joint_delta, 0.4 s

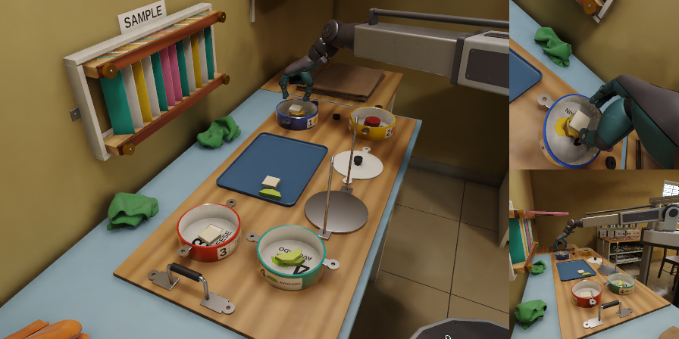R joints 53 83 270 24 -53 -43, 603 -621 100, 0 0 -100, 94 -35 0, 49, tips 15 16 122, 24 79 123, 7 80 123, -9 32 78, -18 33 70. Torso joints 694. Base. Camera 629 539 640, 8 -81 -58, -100 -8 -2

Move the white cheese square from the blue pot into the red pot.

R501482501504518495501t500500500i500500500m500500500r500500500l500500500 B500500500
